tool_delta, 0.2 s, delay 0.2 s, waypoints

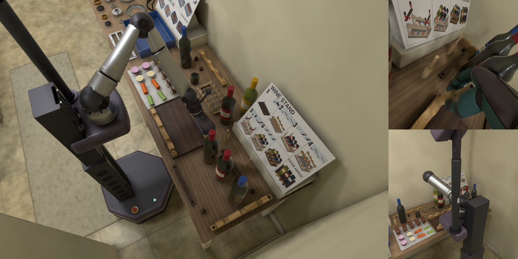R 50 1138 625, 3 100 2, 66 -1 -75, 16, tips 15 31 125, 25 61 126, 6 63 125, -10 43 56, -22 42 51. Base. Camera 1255, -2 87 49, 100 2 0

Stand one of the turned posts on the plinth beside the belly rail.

R500500505500499500486t500503499i499498499m500499499r500500500l501500501 B500500500
